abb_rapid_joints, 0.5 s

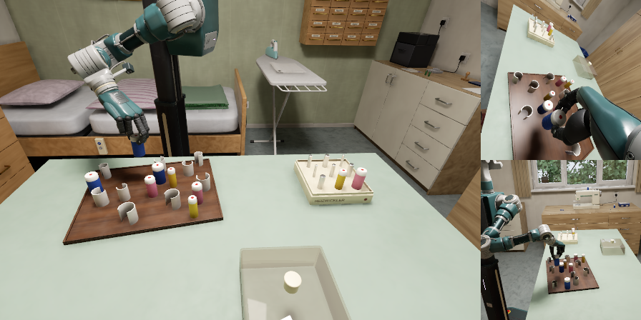R joints -65 -2 80 129 86 -68 -39, 32 -454 153, -1 0 -100, 96 -28 -1, 27, tips 14 25 124, 24 68 126, 6 67 125, -10 40 60, -21 40 54. Torso joints 763. Base. Camera 473 -997 487, -19 82 -54, 97 24 3
MoveAbsJ [-64.9,-2.1,80.1,129.0,85.8,-68.4,-39.1], vmax, fine, tool0;
g_MoveTo 27.4;
Set_thumb [14.4,25.1,124.3];
Set_index [23.6,67.9,125.7];
Set_middle [6.5,67.2,125.1];
Set_ring [-9.8,40.1,59.5];
Set_little [-21.1,39.8,53.6];
Set_torso [763.5];
Set_base [0.0,0.0,0.0];

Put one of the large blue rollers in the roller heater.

MoveAbsJ [-45.6,10.7,76.5,137.2,66.8,-83.3,-17.1], vmax, fine, tool0;
g_MoveTo 12.9;
Set_thumb [15.3,36.5,122.1];
Set_index [22.7,61.3,124.4];
Set_middle [5.6,63.1,123.6];
Set_ring [-9.8,41.1,57.0];
Set_little [-21.1,40.7,52.2];
